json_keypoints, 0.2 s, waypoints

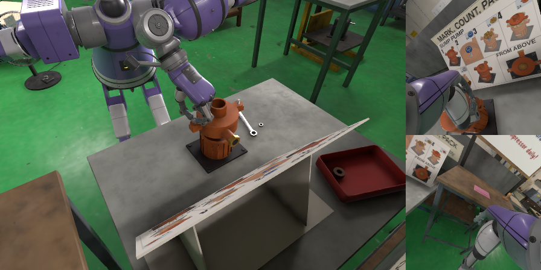R 419 -434 217, 0 0 -100, 100 0 0, 96, tips 15 -12 123, 21 106 124, 4 106 125, -13 107 122. L 535 105 145, 0 0 -100, -81 -59 0, 2, tips 17 -34 106, 19 -58 108, 6 -45 63, -10 -42 56. Base. Camera 959 -34 550, -66 24 -71, 36 93 -2
{"right": {"points": [419.0, -434.0, 336.9, 361.1, -433.9, 216.8, 477.1, -433.9, 216.9], "thumb": [14.9, -12.0, 123.1], "index": [21.1, 105.6, 124.2], "middle": [3.9, 106.3, 125.3], "ring": [-12.6, 106.7, 121.6]}, "left": {"points": [534.7, 104.8, 265.0, 525.8, 98.3, 145.0, 543.7, 111.2, 145.0], "thumb": [17.4, -34.2, 106.0], "index": [18.9, -57.9, 108.1], "middle": [6.3, -44.5, 63.0], "ring": [-10.2, -42.2, 55.8]}, "base": [0.0, 0.0, 0.000]}

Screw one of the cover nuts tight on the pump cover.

{"right": {"points": [419.6, -433.7, 336.9, 361.5, -433.8, 216.9, 477.5, -433.8, 216.9]}, "left": {"points": [537.8, 103.9, 263.8, 527.8, 107.2, 143.9, 547.0, 101.4, 143.8], "thumb": [19.1, -39.1, 104.0], "index": [19.8, -51.8, 105.2], "ring": [-10.2, -42.3, 55.7]}, "base": [0.1, -0.3, 0.000]}
